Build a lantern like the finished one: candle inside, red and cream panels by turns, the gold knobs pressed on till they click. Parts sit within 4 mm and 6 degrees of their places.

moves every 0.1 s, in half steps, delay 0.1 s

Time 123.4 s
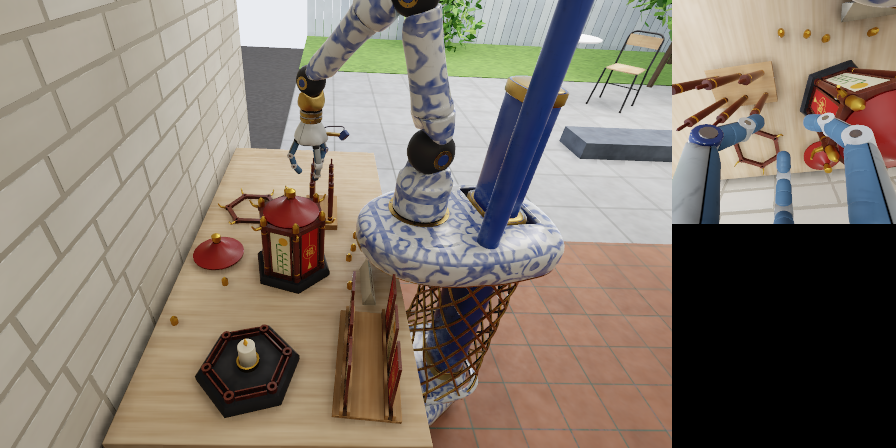C537 R488633494500600500439500420052t500466647i529517647m471517647e539516456

R505528551502508499500
R504518530
R501508513
R500502504
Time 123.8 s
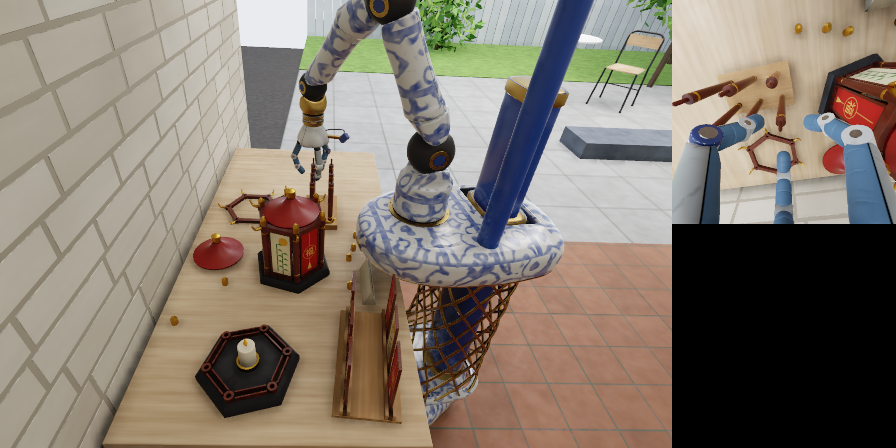C537 R489639503501600500436500423052t500466647i529517647m471517647e528520458

hold
hold
R500500500
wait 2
R497512502t500505500i495497500m505498500
R494528506
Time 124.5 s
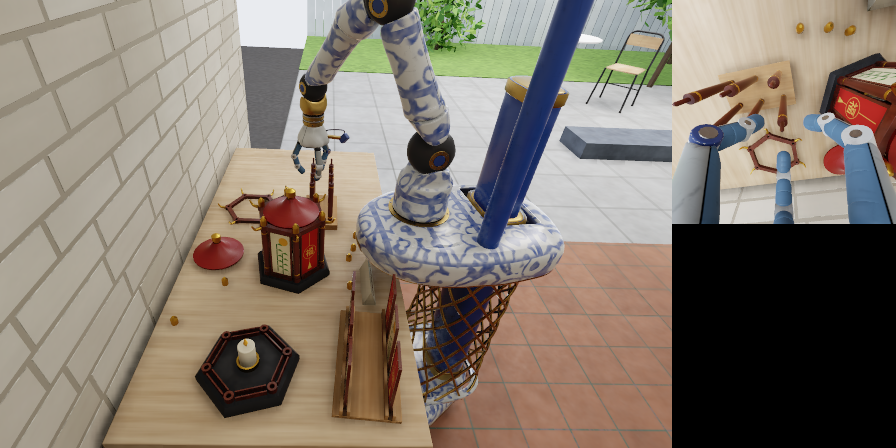C537 R489639503500600500436501423051t500466647i529517647m471516647e526521458

R494540506t500505500m505498500
R498544504t500505500i495497500m505497500
R500538500t500503500i498499500m502499500
R500528500t500505499i494496498m506496498
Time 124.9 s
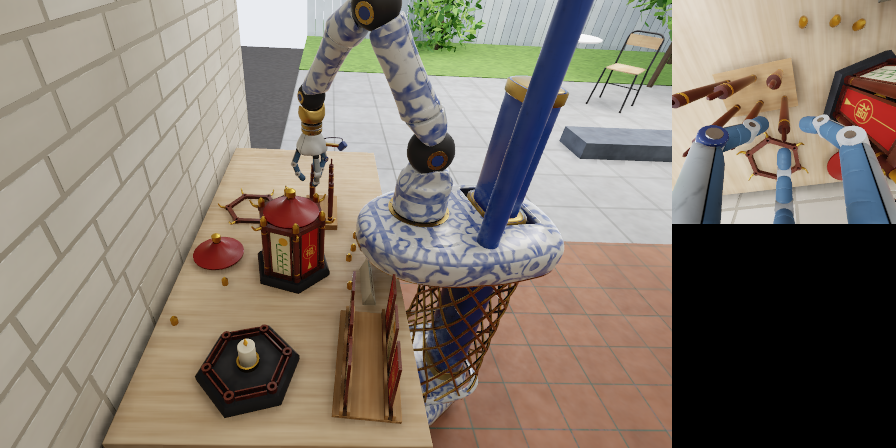C537 R488646504501600500436501423039t500472647i524514647m476514647e520524460

R502514499t500502500i498499500m502499500
Rt500505498i493496497m507496497
R500500500t500500501i501500501m500500501
Rt500499501
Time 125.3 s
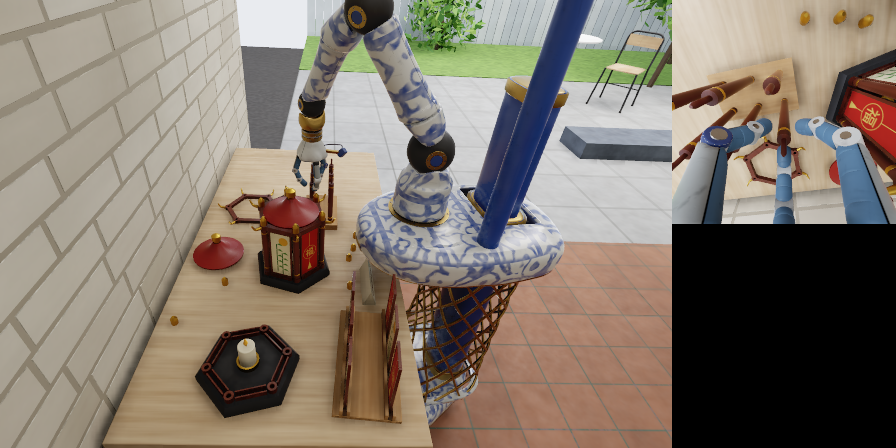C537 R488650504500600500436500423027t500478646i518511645m482511645e518525461

Rt500500501i501500502m499500502
Rt500505500i496498500m503498500
Rt500506500m505497500
Rt500506500i495497500m505497500
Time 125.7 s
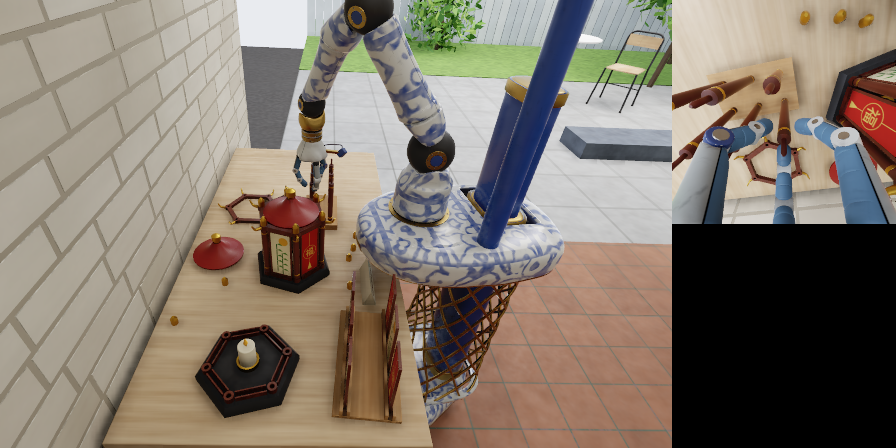C537 R488650504500600500436500423025t500479647i518510647m482510647e518525461

Rt500505500i496498500m504498500
Rt500506500i496498500m505497500
Rt500505500i495497500m505497500
Rm502499500
